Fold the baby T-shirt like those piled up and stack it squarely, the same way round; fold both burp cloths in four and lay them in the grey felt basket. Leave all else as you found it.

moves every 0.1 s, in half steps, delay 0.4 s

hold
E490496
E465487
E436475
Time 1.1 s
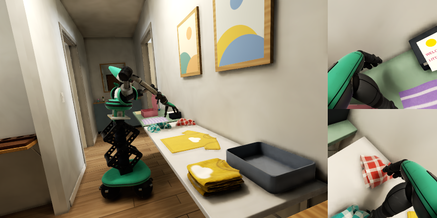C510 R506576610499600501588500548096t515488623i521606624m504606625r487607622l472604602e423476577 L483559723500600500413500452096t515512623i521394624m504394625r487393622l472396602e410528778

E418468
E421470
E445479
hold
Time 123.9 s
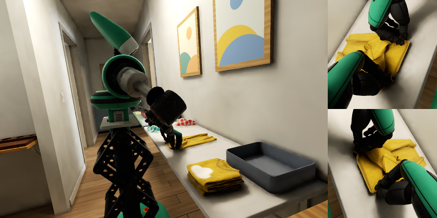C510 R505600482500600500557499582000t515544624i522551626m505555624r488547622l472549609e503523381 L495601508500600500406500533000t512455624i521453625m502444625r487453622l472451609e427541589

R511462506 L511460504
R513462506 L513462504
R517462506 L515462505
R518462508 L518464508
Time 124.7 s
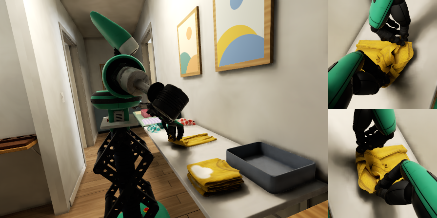C510 R509586483499600500557501582000t515544624i522551626m505555624r488547622l472549609e505518380 L499586510500600500406500533000t512449622i521454624m502444626r487453622l472451609e431538591

R525476513e515486511 L526474511
R528476511 L527478513
R528478509 L529478514
R530480512 L530478512
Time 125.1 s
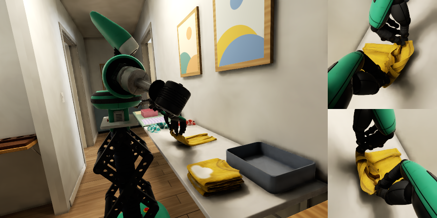C510 R513579485499600500557501582000t515544624i522551626m505555624r488547622l472549609e508516381 L504579512499600500406500533000t512449622i521454624m502444626r487453622l472451609e434536592

R532480513 L532480511
R534480513 L534482513
R535482514 L535482514
R537484514 L537484514
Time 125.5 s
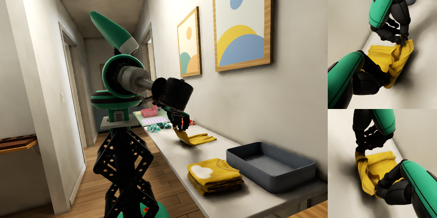C510 R519574488499600499557501582000t515544624i522551626m505555624r488547622l472549609e510513383 L510574515499600500406499533000t512449622i521454624m502444626r487453622l472451609e438534592

R537486514 L537488514e523490501
R530490512 L530490512
R522494509 L522494509
R513496504 L511496506
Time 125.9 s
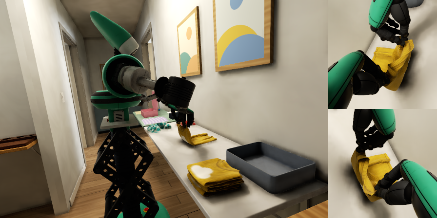C510 R526570491499600499557501582000t515544624i522551626m505555624r488547622l472549609e513512385 L517569517499600500406499533000t512449622i521454624m502444626r487453622l472451609e442533592

hold
hold
L500500500
hold
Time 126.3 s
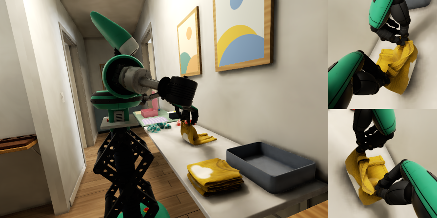C510 R533568494499600499557501582000t515544624i522551626m505555624r488547622l472549609e515511388 L524567520499600500406499533000t512449622i521454624m502444626r487453622l472451609e446531592

hold
hold
hold
hold
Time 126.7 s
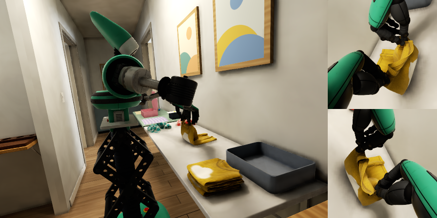C510 R534567494499600500557501582000t515544624i522551626m505555624r488547622l472549609e515511388 L524567520499600500406500533000t512449622i521454624m502444626r487453622l472451609e446531592

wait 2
R507500504 L508500503
R515500507 L515500507
R524500510 L524500510
R532502511e510494514 L532502513
R534502511501502498500 L534504513501498498500
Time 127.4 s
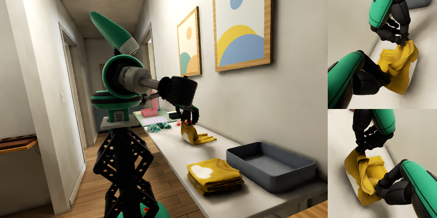C510 R534568494499600500557501582000t515544624i522551626m505555624r488547622l472549609e515511388 L525567520499600500406499533000t512449622i521454624m502444626r487453622l472451609e446531592

R534502511 L534504513
R532506513 L532506513
R532506513 L532506513
R532506513 L532506513
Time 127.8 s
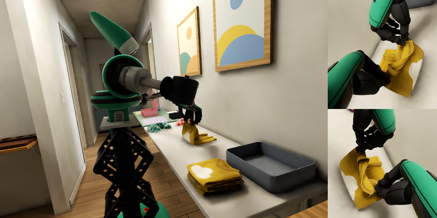C510 R540568496499600500557501582000t515544624i522551626m505555624r488547622l472549609e517511390 L530568523499600500406499533000t512449622i521454624m502444626r487453622l472451609e448531591

R530506510 L530506512
R530508510 L528508511
R528508511 L528510511
R528510511 L528512511
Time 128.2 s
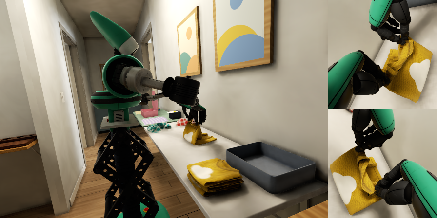C510 R547569499500600500557500582000t515544624i522551626m505555624r488547622l472549609e519511394 L537569525500600500405500532000t512449622i521454624m502444626r487453622l472451609e451531590

R528512511 L528512511
R528516509 L528516511
R527520509 L528520511
R526522511 L527522509
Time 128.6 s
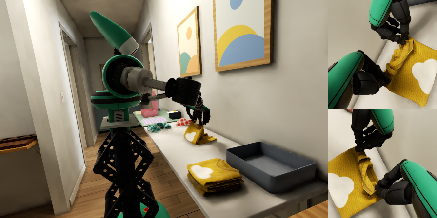C510 R553571501500600500557500582000t515544624i522551626m505555624r488547622l472549609e521512398 L544571528500600500405500532000t512449622i521454624m502444626r487453622l472451609e454531588

R524524510 L524522510
R525524508 L522524509
R522524509e506502519 L522526509
R520526509 L520526509
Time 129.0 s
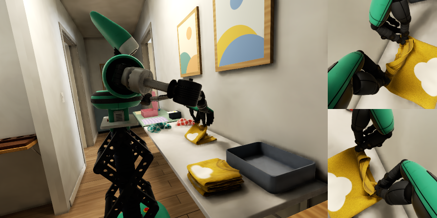C510 R559575503500600500557500582000t515544624i522551626m505555624r488547622l472549609e522514401 L550575530500600500405500532000t512449622i521454624m502444626r487453622l472451609e457532586

R521526507 L519526506
R519528506 L519528506
R517528506 L517528506
R515528505 L515530507
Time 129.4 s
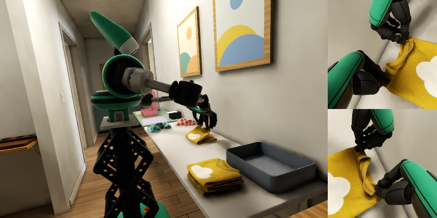C510 R565581505500600500557500582000t515544624i522551626m505555624r488547622l472549609e523515406 L555581532500600500405500532000t512449622i521454624m502444626r487453622l472451609e459533584

R515528505 L515530507503500499500
R511524504 L511524504
R508518503 L508516503
L504508501
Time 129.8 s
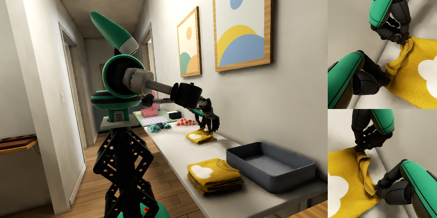C510 R569587507500600500557500582000t515544624i522551626m505555624r488547622l472549609e524518410 L559587534500600500405500532000t512449622i521454624m502444626r487453622l472451609e461534581

R500502500
hold
hold
hold
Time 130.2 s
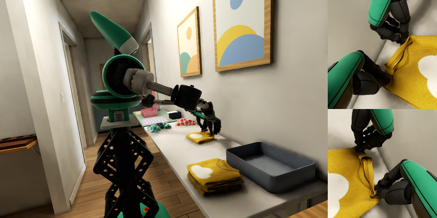C510 R571592508500600500557500582000t515544624i522551626m505555624r488547622l472549609e524520413 L561592535500600501405500532000t512449622i521454624m502444626r487453622l472451609e462536578

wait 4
R502502501 L501502503
R506504502 L505504504
R505506504 L506506502
R505506504 L506506502
R505506504 L505506504
R503504503 L505504504
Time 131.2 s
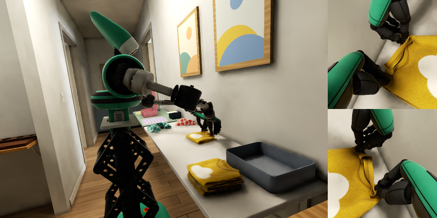C510 R571592508500600500557500582000t515544624i522551626m505555624r488547622l472549609e524520413 L562592535500600501405500532000t512449622i521454624m502444626r487453622l472451609e463536578

R502502501
hold
hold
Rt505536479i496478489 Lt508471482
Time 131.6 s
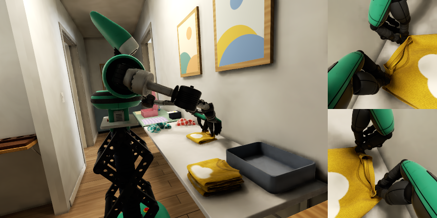C510 R572593509500600500557500582000t515544624i522551626m505555624r488547622l472549609e524521415 L563594535500600501405500532000t512449622i521454624m502444626r487453622l472451609e463536577

Rt504524487i497486493m500495497r499505500l499505500 Lt506483490i498509496m502507496r500495500l499495501
R500498500t501501497i499505500m499505500r500510500l499515501 L502498501t504507500i500492501m502496498r500490500l499488501
Rt501483501i500515500m499512501r499519500l500523501 Lt504522502i501481501m502489499r500481500l499481501
Rt503480501i502517500m500512501r500514500l501516500 L500498500t504527503i501481501m501488499r500486500l500486500
R500500500498498499500t502481501i501514499m500509500l501507499 Lt505524503i500486501m501491500l501494499
Rt500493500i500505499m500503500r501505500l501502499 Lt500509501i500493500m500497500r500495500l502496499
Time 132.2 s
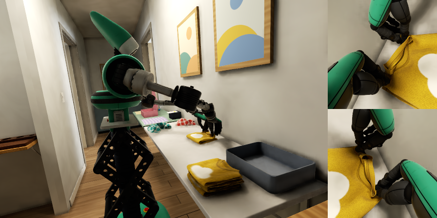C510 R573594509500600500557500582000t514544624i521551626m505555624r487548622l472549609e524521415 L563594535500600501405500532000t512449622i521453624m502444626r487452622l472450610e464536577

R500498500500500500500
Ri500499500
Lt500499500i500499500
L500498500
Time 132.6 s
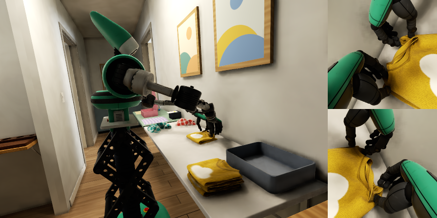C510 R573594509500600500557500582027t515526624i521568626m504568625r487565622l472570610e524521415 L563594536500600501405500532025t515474624i521435625m504432625r487435622l471433610e464536577

R500498500 L499496502l500499500
R501496498
hold
L500498500
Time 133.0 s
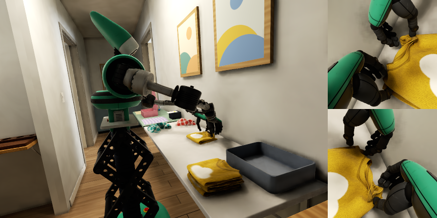C510 R573594509500600499557500582029t515525624i521568625m504569625r488569622l472571609e524521415 L563594536500600501405500532029t515475624i521432625m504431625r487431622l473430609e464536577

R500498500 L502496501
hold
R500498500
hold
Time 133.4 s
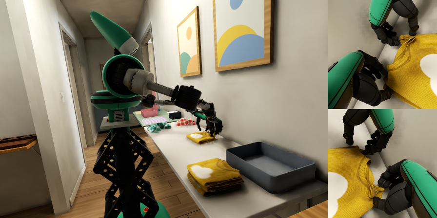C510 R573593508500600500557500582029t515525624i521568625m504569625r488569622l472571609e524520415 L563593536500600501405500532029t515475624i521432625m504431625r487431622l473429609e464536577

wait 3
R501488498 L499488502
R501478498 L497478503
R501468496 L496468505
R500464494 L496466505
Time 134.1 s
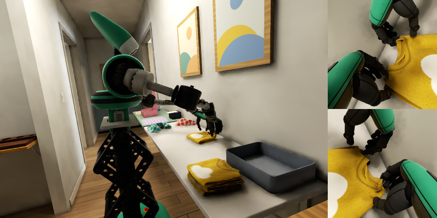C510 R573593508500600500557500582029t515525624i521568625m504569625r488569622l472571609e524520415 L564593536500600501405500532029t515475624i521432625m504431625r487431622l473429609e464535577

R501470492 L498472506500502500500e502484513
R501480490500496500500 L496482507500504500500
R502486488500492500500 L494486511499508502500
R502488486500488500500 L494486511499512502500
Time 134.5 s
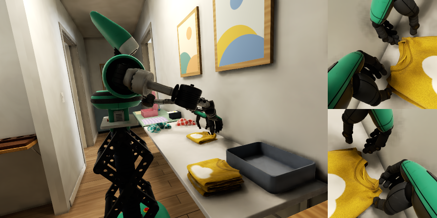C510 R573589508500600500557500582029t515525624i521568625m504569625r488569622l472571609e524519414 L563589537500600501405500532029t515475624i521432625m504431625r487431622l473429609e463534579

R501490484500484500500 L492488510500516500500
R499492483499480502500 L490492511500520500500
R499492479499476502500 L489492513500524500500
R499492477500472500500 L489494515498526499500
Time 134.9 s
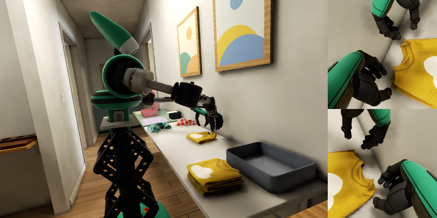C510 R573584506500600500555500584029t515525624i521568625m504569625r488569622l472571609e524517411 L562584538500600501406500535029t515475624i521432625m504431625r487431622l473429609e463532581

R500496475500470500500 L489496515498530499500
R500498475499468502500e499496491 L489496515499532502500
R501498479501472503500e499496496 L489496513499528502500
R501498484502480501500 L492498510500520500500
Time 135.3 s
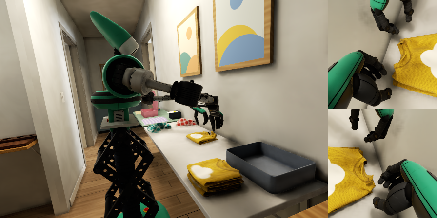C510 R573582502500600499542500591029t515525624i521568625m504569625r488569622l472571609e524515408 L561582541500600501413500549029t515475624i521432625m504431625r487431622l473429609e462530584

R499498491500488500500 L496500505500510500500
hold
hold
hold
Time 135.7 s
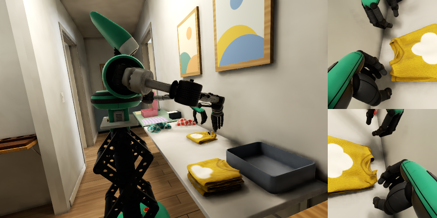C510 R574581497500600500520500598029t515525624i521568625m504569625r488569622l472571609e524515406 L558581544500600500426500567029t515475624i521432625m504431625r487431622l473429609e462529585

R498500506502494501500t500498500i500503500m500503500r500503500l500503500 L500500494500506500500t500503500i500497500m500497500r500497500l500497500
R495500509502486501500 L500500487499514497500
R491502514502480501500t500498500 L501500484497520497500
R491504516504476499500 L500504481497524497500
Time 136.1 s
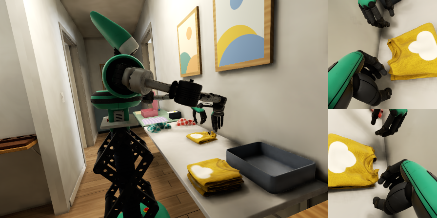C510 R573581496500600500515500599029t515525624i521568625m504569625r488569622l472571609e523515406 L558581544500600500429500570029t515475624i521432625m504431625r487431622l473429609e462528585

R490504518506474500500 L500504481497524497500
R489506513504474501500 L500506481497522497500
R492510512504476501500 L499508485497520497500
R492512510504478499500 L497510484496518499500
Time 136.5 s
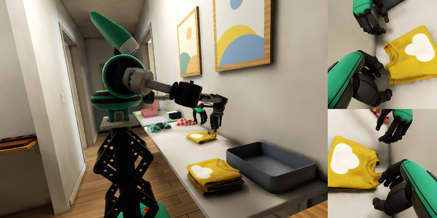C510 R572582498500600502504498600033t515523624i521571625m504571625r488572622l472574609e524516408 L558581542501600498438502578034t515478624i521429625m504428625r487429622l473426609e463529584

R492512510504480499500 L497514489496516499500
R495516509504482501500 L497518489496516499500
R496530505504484501500 L494530492496512499500
R497542503504486501500 L496542494497510497500
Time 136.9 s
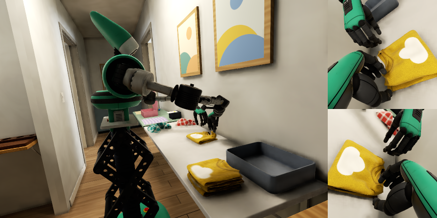C510 R570583501499600505485494599033t515523624i521571625m504572625r488572622l472574609e524519413 L558583538503600495451506587034t515478624i521429625m504428625r487428622l473426609e466530580

R499546502502492501500 L499546497
R499544502 L501542498
R500534500500500500500 L500534500500500500500
R498524499 L498524499
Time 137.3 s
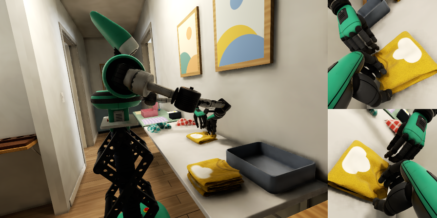C510 R569589503498600509472491596034t515523624i521571625m504572625r488572622l472574609e524522418 L557589535503600492461509592034t515478624i521429625m504428625r487428622l473426609e468532577

R498512499 L498512499
R500504500
hold
hold
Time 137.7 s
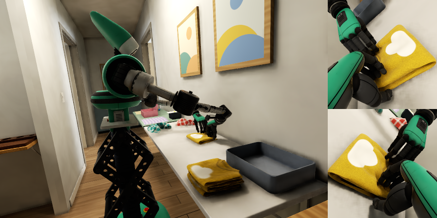C510 R569597503497600509470490595033t515523624i521571625m504571625r488572622l472574609e522526424 L557597535504600491463510592034t515478624i521429625m504428625r487428622l473426609e468535573

hold
R500502500 L500502500
R500504500m501500500 L500506500
R500504500 L500506500
R500504500 L500506500i499499500
R498504499
